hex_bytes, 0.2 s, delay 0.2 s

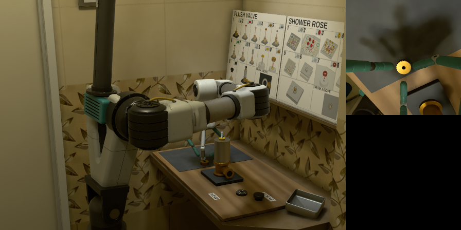R 109 704 1780, 0 100 -1, 79 0 -62, 42, tips 0 -28 167, 24 13 168, -23 14 167. Camera 727, -1 27 96, 100 2 0

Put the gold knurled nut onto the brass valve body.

8007FF805800800800C26800800800800800800800800800
